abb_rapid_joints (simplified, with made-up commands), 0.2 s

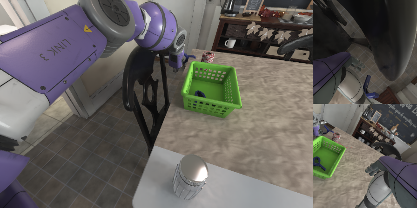R joints 144 41 -57 120 -102 112 -109, 521 -117 211, 0 0 -100, 100 0 0, 96, tips 15 -12 123, 21 106 124, 4 106 125, -13 107 122. L joints 148 18 -146 43 122 -33 -162, 873 284 11, 96 3 -27, 27 -8 96, 96, tips 15 13 123, 24 -106 124, 7 -106 126, -10 -40 66. Torso joints 110. Camera 251 43 312, 61 38 -70, 52 -85 0
T_ROB_R: MoveAbsJ [143.9,40.7,-57.0,120.2,-102.2,111.8,-108.9], v10, fine, tool0;
T_ROB_R: g_MoveTo 96.0;
T_ROB_R: Set_thumb [14.9,-12.0,123.1];
T_ROB_R: Set_index [21.1,105.6,124.2];
T_ROB_R: Set_middle [3.9,106.3,125.3];
T_ROB_R: Set_ring [-12.6,106.7,121.6];
T_ROB_L: MoveAbsJ [148.1,18.5,-145.5,43.0,122.5,-33.2,-161.8], v10, fine, tool0;
T_ROB_L: g_MoveTo 96.0;
T_ROB_L: Set_thumb [15.3,12.5,122.9];
T_ROB_L: Set_index [23.7,-106.0,124.2];
T_ROB_L: Set_middle [6.6,-105.9,125.7];
T_ROB_L: Set_ring [-9.9,-40.4,65.9];
Set_torso [110.0];

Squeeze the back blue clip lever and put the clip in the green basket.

T_ROB_L: MoveAbsJ [147.9,18.5,-145.4,42.9,122.4,-33.2,-161.9], v10, fine, tool0;
T_ROB_L: Set_thumb [15.2,12.7,123.2];
T_ROB_L: Set_index [23.6,-105.5,124.5];
T_ROB_L: Set_middle [6.6,-106.0,125.7];
T_ROB_L: Set_ring [-9.9,-40.4,66.0];
